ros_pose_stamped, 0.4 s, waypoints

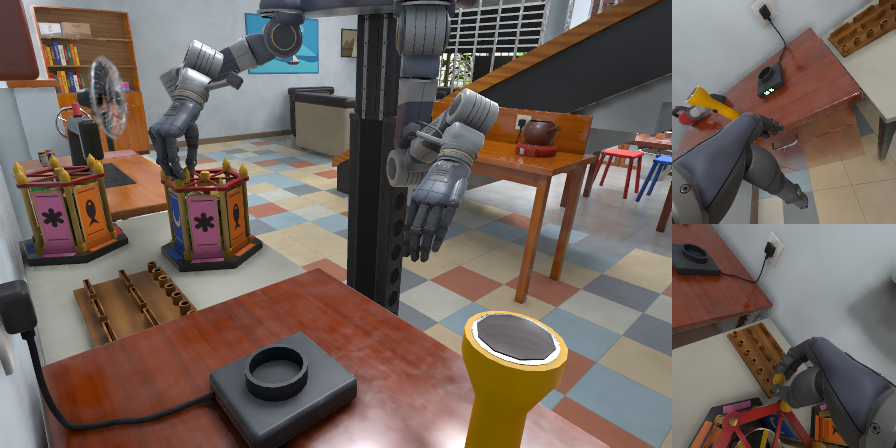R 510 -82 973, -1 5 -100, 98 20 0, 13, tips 15 33 125, 24 62 126, 6 61 125, -10 41 60, -21 40 54. L 350 379 893, 0 0 -100, -100 0 0, 96, tips 15 12 123, 21 -106 124, 4 -106 125, -13 -107 122, -28 -104 102. Base. Camera 969 647 1181, -74 -56 -37, -60 80 1
right_pose: {position: {x: 0.5095, y: -0.0817, z: 0.9728}, orientation: {x: -0.633, y: -0.774, z: -0.016, w: 0.019}}
right_gripper: {position: 0.0130}
right_thumb: {thumb_x: 0.0147, thumb_y: 0.0335, thumb_z: 0.1250}
right_index: {index_x: 0.0235, index_y: 0.0624, index_z: 0.1257}
right_middle: {middle_x: 0.0059, middle_y: 0.0607, middle_z: 0.1252}
right_ring: {ring_x: -0.0097, ring_y: 0.0409, ring_z: 0.0597}
right_little: {little_x: -0.0213, little_y: 0.0404, little_z: 0.0540}
left_pose: {position: {x: 0.3502, y: 0.3793, z: 0.8930}, orientation: {x: 0.707, y: -0.707, z: -0.001, w: 0.001}}
left_gripper: {position: 0.0960}
left_thumb: {thumb_x: 0.0151, thumb_y: 0.0120, thumb_z: 0.1231}
left_index: {index_x: 0.0211, index_y: -0.1057, index_z: 0.1242}
left_middle: {middle_x: 0.0040, middle_y: -0.1062, middle_z: 0.1253}
left_ring: {ring_x: -0.0125, ring_y: -0.1069, ring_z: 0.1215}
left_little: {little_x: -0.0281, little_y: -0.1044, little_z: 0.1022}
base: {forward: 0.0000, left: 0.0000, turn_left: 0.000}

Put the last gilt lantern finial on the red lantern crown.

right_pose: {position: {x: 0.4455, y: -0.0655, z: 0.9753}, orientation: {x: -0.574, y: -0.819, z: 0.000, w: 0.001}}
right_gripper: {position: 0.0000}
right_thumb: {thumb_x: 0.0158, thumb_y: 0.0407, thumb_z: 0.1226}
right_index: {index_x: 0.0236, index_y: 0.0592, index_z: 0.1254}
right_middle: {middle_x: 0.0059, middle_y: 0.0579, middle_z: 0.1241}
right_ring: {ring_x: -0.0098, ring_y: 0.0411, ring_z: 0.0595}
right_little: {little_x: -0.0209, little_y: 0.0403, little_z: 0.0539}
left_pose: {position: {x: 0.3502, y: 0.3793, z: 0.8932}, orientation: {x: 0.707, y: -0.707, z: -0.001, w: 0.001}}
base: {forward: -0.0001, left: 0.0002, turn_left: 0.000}
